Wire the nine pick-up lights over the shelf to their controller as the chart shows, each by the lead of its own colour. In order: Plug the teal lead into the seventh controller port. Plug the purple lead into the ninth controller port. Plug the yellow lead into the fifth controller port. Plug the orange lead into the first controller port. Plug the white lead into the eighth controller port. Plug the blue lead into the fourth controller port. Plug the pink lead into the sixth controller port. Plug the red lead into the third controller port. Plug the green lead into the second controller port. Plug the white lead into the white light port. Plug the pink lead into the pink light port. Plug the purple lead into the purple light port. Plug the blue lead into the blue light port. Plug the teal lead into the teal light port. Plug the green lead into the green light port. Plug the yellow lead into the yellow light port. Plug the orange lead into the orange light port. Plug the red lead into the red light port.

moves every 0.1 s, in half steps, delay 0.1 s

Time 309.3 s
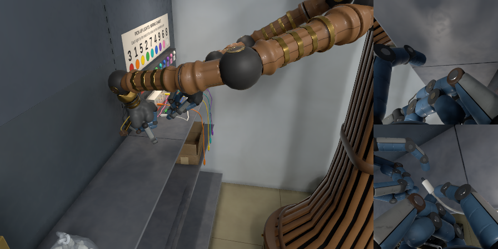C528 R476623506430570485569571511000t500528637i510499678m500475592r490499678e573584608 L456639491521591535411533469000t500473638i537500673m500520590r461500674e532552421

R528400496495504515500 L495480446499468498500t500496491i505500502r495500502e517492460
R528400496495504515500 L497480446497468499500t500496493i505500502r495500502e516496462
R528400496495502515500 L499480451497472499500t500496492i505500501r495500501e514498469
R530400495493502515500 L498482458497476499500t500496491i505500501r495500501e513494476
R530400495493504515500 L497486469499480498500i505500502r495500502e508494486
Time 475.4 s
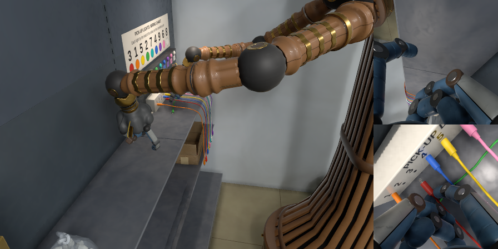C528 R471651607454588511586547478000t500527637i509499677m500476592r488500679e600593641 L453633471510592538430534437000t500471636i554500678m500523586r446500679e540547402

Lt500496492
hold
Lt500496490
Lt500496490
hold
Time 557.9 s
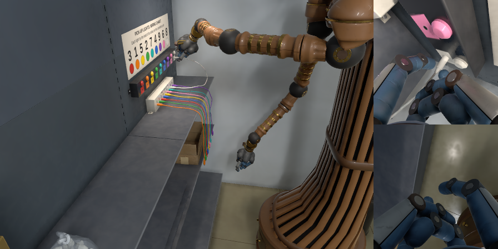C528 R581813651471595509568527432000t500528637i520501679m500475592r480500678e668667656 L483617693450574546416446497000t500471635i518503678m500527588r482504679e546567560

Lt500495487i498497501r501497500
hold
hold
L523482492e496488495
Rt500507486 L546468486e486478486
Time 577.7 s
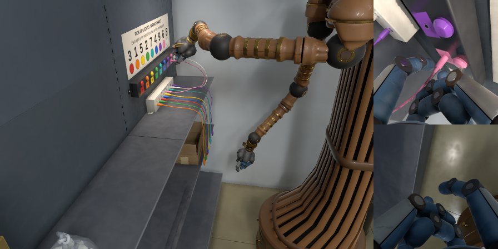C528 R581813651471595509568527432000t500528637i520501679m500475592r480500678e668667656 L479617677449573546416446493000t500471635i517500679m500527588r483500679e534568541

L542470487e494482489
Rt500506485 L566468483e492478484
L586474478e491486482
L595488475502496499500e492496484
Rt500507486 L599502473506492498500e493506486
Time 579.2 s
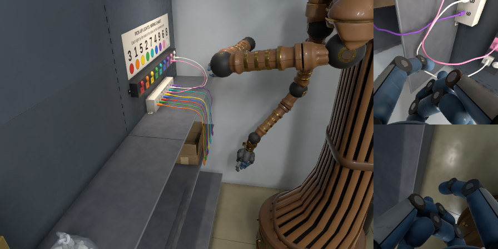C528 R581813651471595509568527432000t500527636i520501679m500475592r480500678e667667656 L532633659430561538432462437000t500471635i517500679m500527588r483500679e534585538

L546552479522470496500
L542552481521472495500m500499513
Rt500507485 L534552483521472495500
L529552486523472494500e530556513
L523552488524474491500e527552505
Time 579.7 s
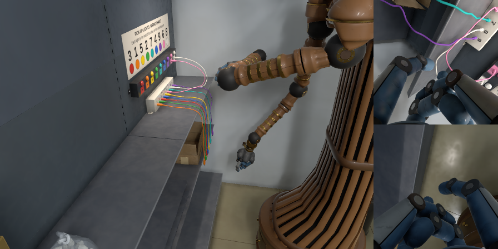C528 R581813651471595509568527432000t500528636i520501679m500475592r480500678e667667656 L543648653424558530452481414000t500471635i517500679m500527588r483500679e542603542

L518552490524476491500
L510552492524478491500
Rt500507486 L506552494526478491500
L502552493528478490500
L502552495528480490500
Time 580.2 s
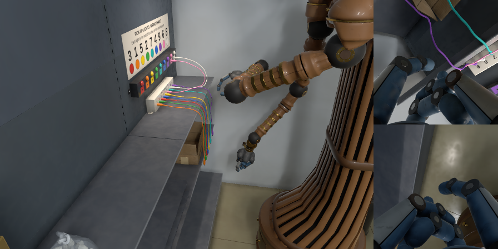C528 R581813651471595509568527432000t500528637i520501679m500475592r480500678e667667655 L546663652423558527473508404000t500471635i517500679m500527589r483500679e550619541

L501552496528480488500e522546484
L501552496528480488500e522542484
L499552496528480490500e526544482
L500552494528480490500e529544481
L500552494528480490500e529544479
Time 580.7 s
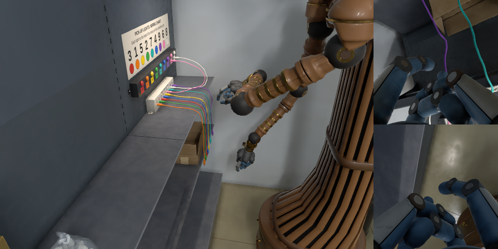C528 R581813652471595509568527432000t500528637i520501679m500475592r480500678e667667656 L545680651425560527497538407000t500471635i517500679m500527588r483500679e559635536

Rt500507485 L501552496528482490500e529542481
Rt500507486 L501554496528482488500e530540483
L500552494528480488500e532536482
L500552494528480490500e533536484
L501552496528480490500e531534485
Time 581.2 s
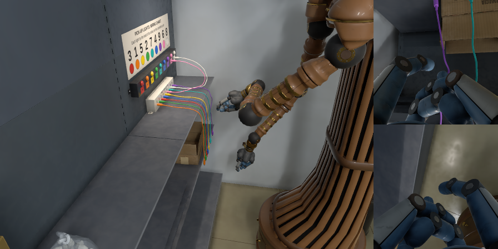C528 R581813651471595509568527432000t500528637i520501679m500475592r480500678e667667656 L545694650426561528518558420000t500471635i517500679m500527589r483500679e566644532

Rt500507485 L501552496528480490500
L501552496528480490500
L501552496528480490500
L501552496528482488500
L500552494528482488500e528522490
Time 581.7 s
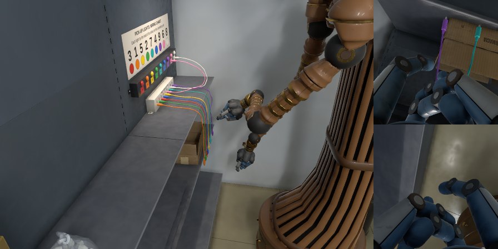C528 R581813651471595509568527432000t500528636i520501679m500475592r480500678e667667656 L544711650427562529541574446000t500471635i517500679m500527588r483500679e577655527

Rt500507486 L500550494528480490500e527518493
L501548496526482491500e526518495
L501542496523484492500e522516496
L501530497519488493500e516510498
L503522497513492495500
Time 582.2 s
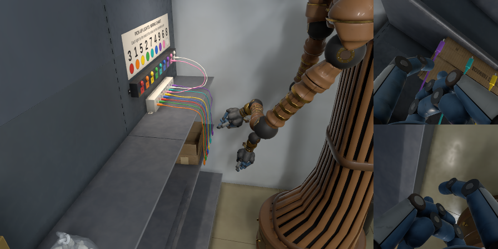C528 R581813651471595509568527432000t500528637i520501679m500475592r480500678e667667656 L544723649428562531554579470000t500471635i517500679m500527589r483500679e583658526

L501512497
L501502497502500499500
hold
Rt500507485
Rt500507486
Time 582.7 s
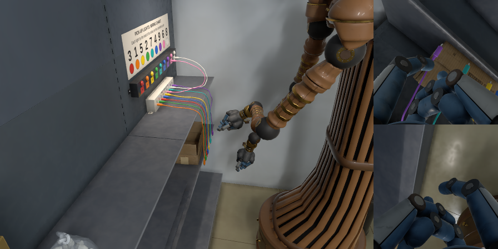C528 R581813651471595509568527432000t500528637i520501679m500475592r480500678e667667656 L544725649428562532556579475000t500471635i517500679m500527589r483500679e585660525

hold
L500496500
hold
Rt500507485
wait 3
L485510505504500501500
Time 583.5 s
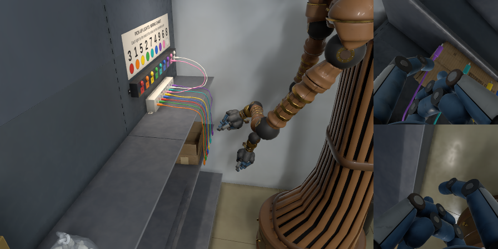C528 R581813651471595509568527432000t500528636i520501679m500475592r480500678e667667656 L544725649428562532556579475000t500471635i517500679m500527588r483500679e584659525

Rt500507486 L470524511509500501500
L462528513509500501500
L462528513509500501500
L470522511
L481514507
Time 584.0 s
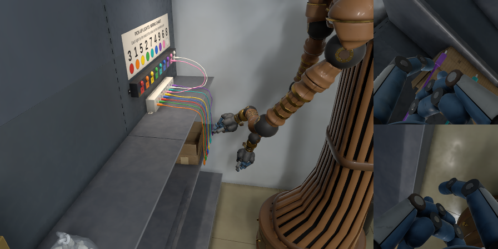C528 R581813651471595509568527432000t500528637i520501679m500475592r480500678e667667656 L534732654427559535556581480000t500471635i517500679m500527589r483500679e584657530

L491506503
Rt500506485 L497500499
hold
hold
Rt500507486 Li491500498r509500498
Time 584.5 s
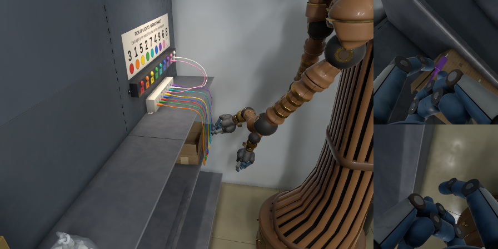C528 R581813651471595509568527432000t500527636i520501679m500475592r480500678e667667656 L533733654427559536556581480000t500471635i517500679m500527589r483500679e584657531

hold
Li490500496r510500497
Li488500494r511500495
Li487500493r513499493
Li486500492r514499491
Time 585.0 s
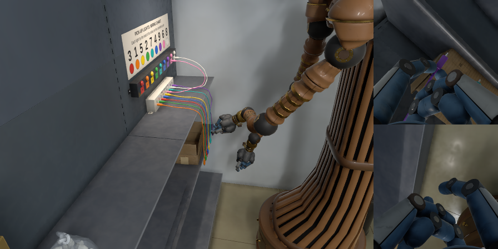C528 R581813651471595509568527432000t500528636i520501679m500475592r480500678e667667656 L533733654427559536556581480000t500471635i511500678m500527589r489500678e584657531

Li485500490r515499490
Lt500495489
Li485501490
hold
Rt500507486
hold
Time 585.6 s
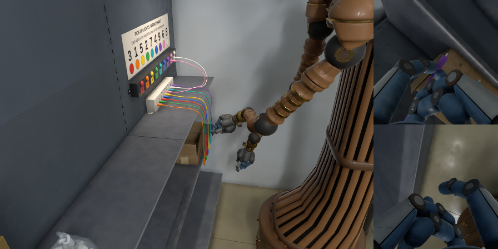C528 R581813651471595509568527432000t500528636i520501679m500475592r480500678e667667656 L533733654427559536556581480000t500471636i511500677m500527589r490500677e584657531

L503496497
Rt500507485 L518482490498502501500
L534466482496504501500e497508473
L534452483489510504500e489504474
L524446489482518509500e482498479
L513448495476522511500e474490488
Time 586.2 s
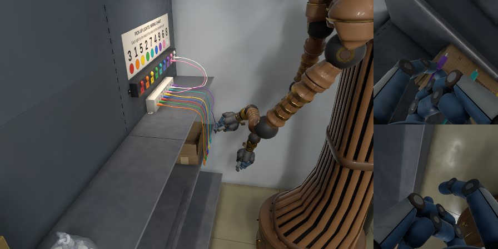C528 R581813651471595509568527432000t500528636i520501679m500475592r480500678e667667656 L538727651428559536554580474000t500471636i511500677m500527589r490500677e583658525

Rt500507486 L506450498474524509500e468482494
L504450499474524509500e463478498
L504450499474524509500
L504450501474524509500
L504448501474524509500
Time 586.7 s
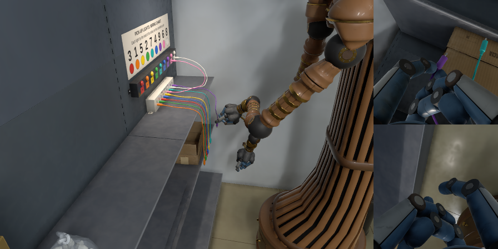C528 R581813651471595509568527432000t500528637i520501679m500475592r480500678e667667656 L541713651431562538537575445000t500472636i511500677m500526589r490500677e574654522

L504448499474526509500
L504450499474526509500e457462509
L504450499474524509500e456458514
Rt500507485 L502450499474524509500
Rt500507486 L504450501474524509500
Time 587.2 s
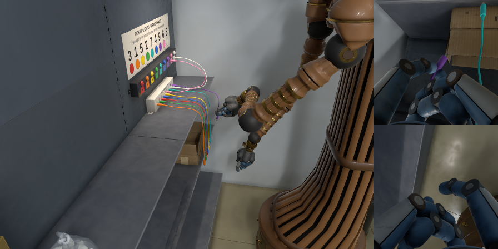C528 R581813651471595509568527432000t500528636i520501679m500475592r480500678e667667656 L542700651434565539514561422000t500471636i511500677m500527589r490500677e563646523

L504448501474524509500
L504448499474524509500
L504448499474524509500e462448518
Rt500507485 L504450501474526509500e462444520
L503450501474526509500e467446520
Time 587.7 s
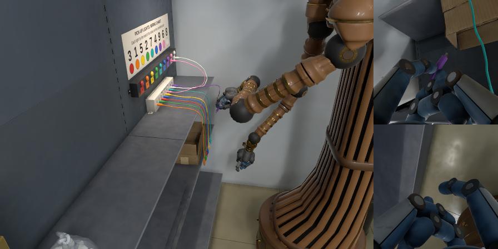C528 R581813651471595509568527432000t500528637i520501679m500475592r480500678e667667656 L543685651437568538486538408000t500471636i511500677m500527589r490500677e551631527

L502448499474524509500e469446521
L502444499474524509500e469444521
L500444500476524511500e471442519
Rt500507486 L496442499476524511500
L491440499476526511500
